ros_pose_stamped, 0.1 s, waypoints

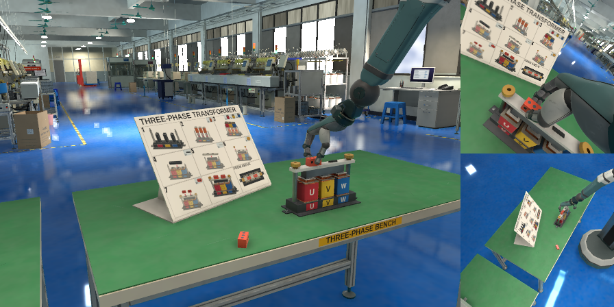R 507 -370 150, 20 11 -97, 52 -86 1, 14, tips 17 30 124, 22 60 125, 9 59 124. Base. Camera 769 686 416, -1 -97 -23, -100 2 -1
pose: {position: {x: 0.5071, y: -0.3703, z: 0.1496}, orientation: {x: -0.957, y: -0.267, z: -0.113, w: 0.027}}
gripper: {position: 0.0140}
thumb: {thumb_x: 0.0169, thumb_y: 0.0303, thumb_z: 0.1239}
index: {index_x: 0.0221, index_y: 0.0601, index_z: 0.1247}
middle: {middle_x: 0.0091, middle_y: 0.0586, middle_z: 0.1239}
base: {forward: 0.0000, left: 0.0000, turn_left: 0.000}

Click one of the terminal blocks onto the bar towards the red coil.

pose: {position: {x: 0.5092, y: -0.3683, z: 0.1513}, orientation: {x: -0.956, y: -0.269, z: -0.111, w: 0.027}}
gripper: {position: 0.0007}
thumb: {thumb_x: 0.0202, thumb_y: 0.0706, thumb_z: 0.1038}
index: {index_x: 0.0200, index_y: 0.0403, index_z: 0.1160}
middle: {middle_x: 0.0050, middle_y: 0.0408, middle_z: 0.1151}
base: {forward: 0.0000, left: 0.0000, turn_left: -0.001}
